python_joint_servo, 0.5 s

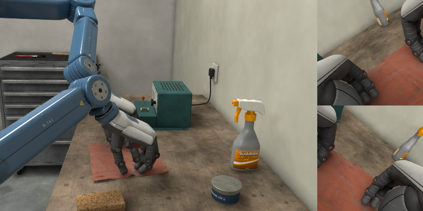R joints 42 30 -54 107 31 -75 40, 721 -38 22, -2 7 -100, 94 34 0, 26, tips 21 40 177, 34 85 179, 9 89 178, -14 57 94, -31 56 84. L joints 92 39 -121 120 34 -69 113, 671 134 22, 3 -7 -100, -98 -19 -2, 25, tips 22 -42 177, 34 -88 178, 9 -88 178, -14 -57 94, -30 -56 84. Torso joints 468. Camera 762 -856 469, 3 95 -30, 100 -2 4
right.servo_j([0.726, 0.518, -0.935, 1.875, 0.549, -1.307, 0.693])
right.gripper.move(0.026)
right.move_thumb(0.021, 0.040, 0.177)
right.move_index(0.034, 0.085, 0.179)
right.move_middle(0.009, 0.089, 0.178)
right.move_ring(-0.014, 0.057, 0.094)
right.move_little(-0.031, 0.056, 0.084)
left.servo_j([1.610, 0.679, -2.106, 2.091, 0.597, -1.213, 1.977])
left.gripper.move(0.025)
left.move_thumb(0.022, -0.042, 0.177)
left.move_index(0.034, -0.088, 0.178)
left.move_middle(0.009, -0.088, 0.178)
left.move_ring(-0.014, -0.057, 0.094)
left.move_little(-0.030, -0.056, 0.084)
torso.move(0.468)

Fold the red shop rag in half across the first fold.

right.servo_j([0.722, 0.518, -0.937, 1.873, 0.545, -1.301, 0.693])
right.gripper.move(0.005)
right.move_thumb(0.021, 0.051, 0.177)
right.move_index(0.034, 0.073, 0.178)
right.move_middle(0.009, 0.080, 0.178)
right.move_little(-0.030, 0.056, 0.084)
left.servo_j([1.603, 0.678, -2.108, 2.088, 0.588, -1.214, 1.981])
left.gripper.move(0.007)
left.move_thumb(0.021, -0.051, 0.177)
left.move_index(0.034, -0.077, 0.178)
left.move_middle(0.009, -0.080, 0.178)
